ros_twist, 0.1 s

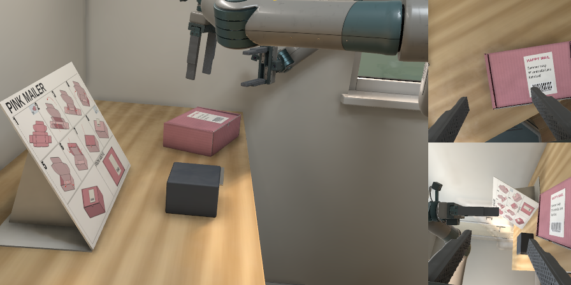R 653 -251 219, 20 98 -1, -4 0 -100, 90. L 710 -7 232, 9 0 -100, 1 -100 0, 100. Base. Camera 153 1226 475, 35 -88 -31, -92 -39 8

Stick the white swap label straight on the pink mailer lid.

finished: true
